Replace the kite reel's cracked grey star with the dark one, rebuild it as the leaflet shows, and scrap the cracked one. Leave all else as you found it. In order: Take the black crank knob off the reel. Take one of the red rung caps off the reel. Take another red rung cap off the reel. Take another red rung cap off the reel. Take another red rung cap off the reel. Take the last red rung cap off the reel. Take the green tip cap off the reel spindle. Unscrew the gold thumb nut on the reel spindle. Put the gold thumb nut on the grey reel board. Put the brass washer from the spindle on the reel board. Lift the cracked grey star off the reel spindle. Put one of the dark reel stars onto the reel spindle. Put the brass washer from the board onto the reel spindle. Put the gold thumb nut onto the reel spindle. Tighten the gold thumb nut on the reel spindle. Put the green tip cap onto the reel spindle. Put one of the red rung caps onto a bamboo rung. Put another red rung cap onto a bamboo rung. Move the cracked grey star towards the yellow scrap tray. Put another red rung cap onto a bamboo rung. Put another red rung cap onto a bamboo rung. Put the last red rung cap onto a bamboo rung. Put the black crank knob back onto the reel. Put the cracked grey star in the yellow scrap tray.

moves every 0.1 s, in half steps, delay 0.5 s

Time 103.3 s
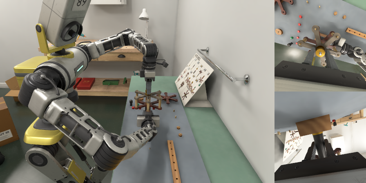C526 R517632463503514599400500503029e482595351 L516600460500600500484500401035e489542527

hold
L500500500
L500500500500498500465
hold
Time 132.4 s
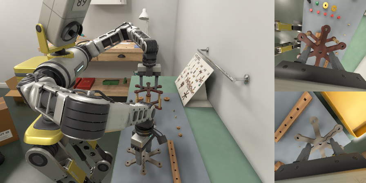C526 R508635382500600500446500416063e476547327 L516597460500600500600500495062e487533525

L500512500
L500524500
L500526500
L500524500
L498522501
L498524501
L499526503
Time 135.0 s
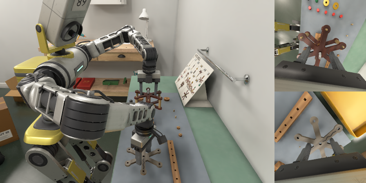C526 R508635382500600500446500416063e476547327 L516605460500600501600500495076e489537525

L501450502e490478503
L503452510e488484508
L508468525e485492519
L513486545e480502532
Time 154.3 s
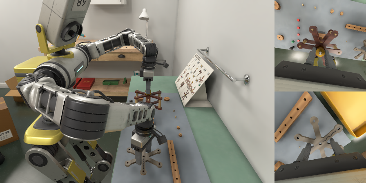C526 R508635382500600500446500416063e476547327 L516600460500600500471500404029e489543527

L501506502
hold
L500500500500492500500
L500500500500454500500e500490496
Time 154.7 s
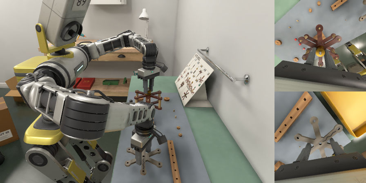C526 R508635382500600500446500416063e476547327 L516600460500600500423500436029e490544527

L500500500500414500500
L500498500500394500500
L500500500501390502500e498486496
L500500500500390500500
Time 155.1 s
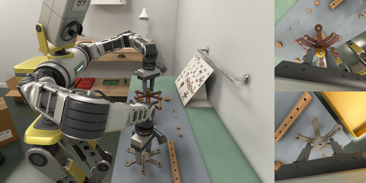C526 R508635382500600500446500416063e476547327 L516601460500600500423500437036e490545527

L499500498500390500500
L500500500500390500500e498486496
L500500500500390500500
L500500500500390500500
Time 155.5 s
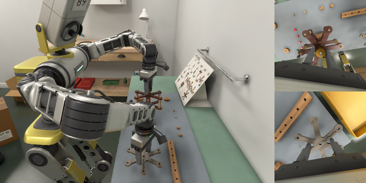C526 R508635382500600500446500416063e476547327 L516601460500600500465500406036e489543527

L500500500500390500500
L500500500500390500500e496484497
L500500500500390500500
L500500500500390500500
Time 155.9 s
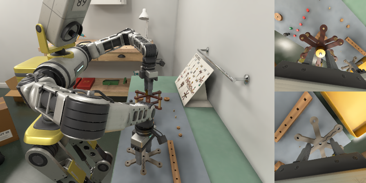C526 R508635382500600500446500416063e476547327 L516601460500600500554500416036e489540527

L500500500501390502500e497484495
L500500500500390500500
L500500500500390500500
L500500500500390500500e496484497
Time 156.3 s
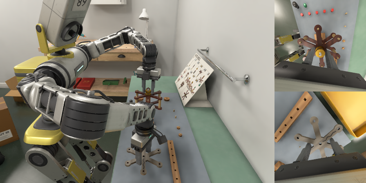C526 R508635382500600500446500416063e476547327 L516601460500600500598500482036e488537526

L500500500500390500500
L500500500500390500500e496482495
L500500500500390500500
L500500500500390500500e495480494
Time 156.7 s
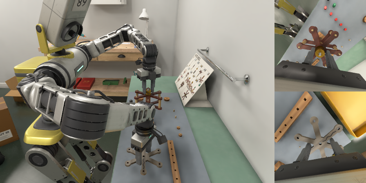C526 R508635382500600500446500416063e476547327 L516601460500600500586500551036e488535525

L500500500500390500500
L500500500500390500500
L500500500500390500500e494480492
L500500500499390498500
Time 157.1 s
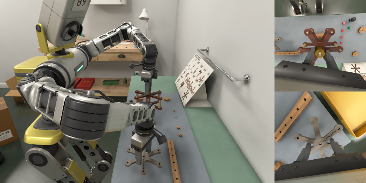C526 R508635382500600500446500416063e476547327 L516601460500600500510500599036e487531524

L500498500499390498500
L500500500500390500500e492476488
L500500500501396502500
L500498500500436500500
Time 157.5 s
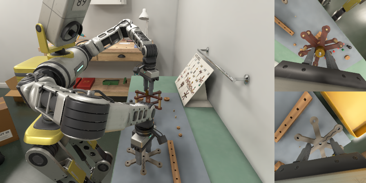C526 R508635382500600500446500416063e476547327 L516601460500600500434500575036e486527522

L500500500500478500500
L500500500500496500500
hold
L500500500
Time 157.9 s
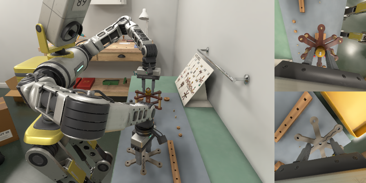C526 R508635382500600500446500416062e476547327 L516601460500600500400500503036e484522520

L500500500500502500464
hold
hold
hold
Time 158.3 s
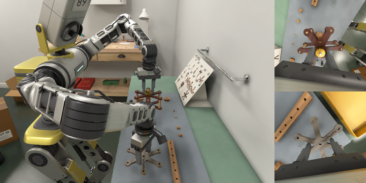C526 R508635382500600500446500416062e476547327 L516601460500600500401500484036e484521520

L500500500500506500500
L500500500500544500500
L500500500500586500500e504514509
L500500500500608500500
L500500500500610500500
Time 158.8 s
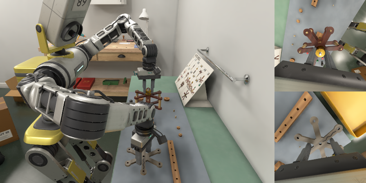C526 R508635382500600500446500416062e476547327 L516601460500600500401500484029e484521520

L500500500500610500500e505520511
L500500500500610500500
L498500501500610500500
L498500501500610500500e504516507
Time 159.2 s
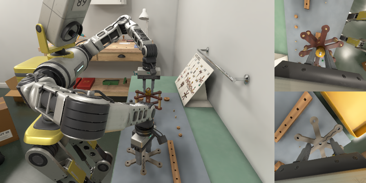C526 R508635382500600500446500416062e476547327 L516601460500600500404500527029e485524521

L500500500501610502500
L500500500501610502500
L500500500500610500500e504516505
L498500501500610500500
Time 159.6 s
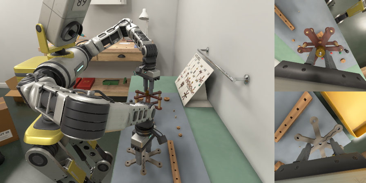C526 R508635382500600500446500416062e476547327 L516601460500600500454500589029e486529524

L498500501500610500500e504514503
L500500500500610500500
L500500500500610500500e503510501
L500500500501610502500
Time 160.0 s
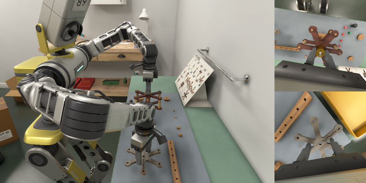C526 R508635382500600500446500416062e476547327 L516601460500600500534500594029e487533525

L500500500500610500500
L498500501500610500500e504516503
L499500503500610500500
L500502500502612499500e503508501
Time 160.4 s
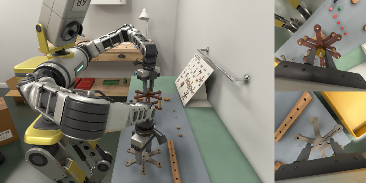C526 R508635382500600500446500416062e476547327 L516601460500600500592500539029e488536526

L500502500502612499500
L500502500503610501500
L501500502501610502500e501508502
L501500502501610502500
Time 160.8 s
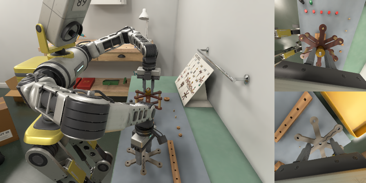C526 R508635382500600500446500416062e476547327 L516601460500600500591500459029e489539527

L501502502500610500500
L500502500502610499500e501506502
L500502500502610499500
L500502500500602500500
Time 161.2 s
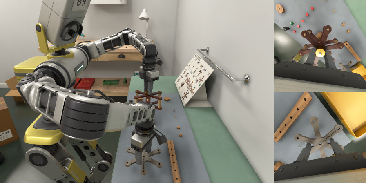C526 R508635382500600500446500416062e476547327 L516601460500600500532500405029e489541527

L501500502500564500500
L500500500500524500515
L500500500500504500507
L500500500500492500500
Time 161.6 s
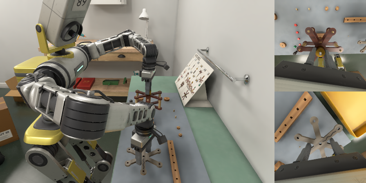C526 R508635382500600500446500416062e476547327 L516601460500600500452500412029e490543527

L500500500500454500500
L500500500502414499500e499488498
L500500500502394499500
L500500500500390500500e497486499
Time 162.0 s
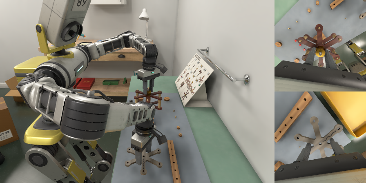C526 R508635382500600500446500416062e476547327 L516601460500600500422500437044e490545527

L500500500500390500500
L500500500500390500500
L500500500500390500500e497486499
L500500500500390500500
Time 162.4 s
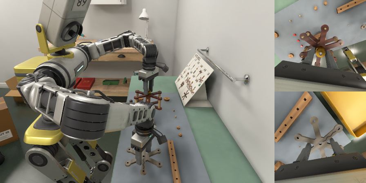C526 R508635382500600500446500416062e476547327 L516601460500600500456500410036e490543527

L499500498500390500500
L500500500500390500500e496486497
L500500500500390500500
L500500500500390500500
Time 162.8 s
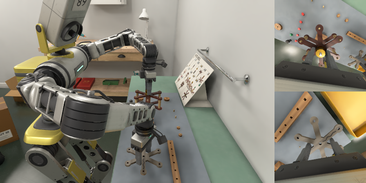C526 R508635382500600500446500416062e476547327 L516601460500600500526500403036e489542527

L500500500500390500500e498486496
L500500500500390500500
L500498500500390500500
L500500500500390500500e496484495
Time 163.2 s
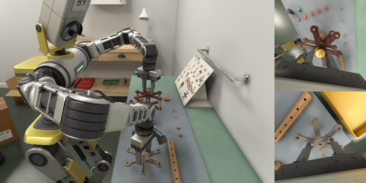C526 R508635382500600500446500416062e476547327 L516601460500600500593500463036e489538526

L500500500500390500500
L500500500500390500500
L500500500500390500500e496482493
L500500500500390500500
